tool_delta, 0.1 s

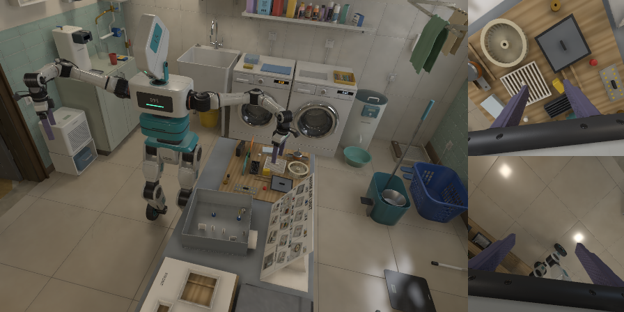R -844 836 1208, 0 100 0, -39 0 92, 128. L 306 975 1265, 0 100 1, -55 0 -83, 74. Base. Camera 1105, 4 61 79, 100 -7 0

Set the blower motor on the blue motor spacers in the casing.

L512446500500500484500 B500500500
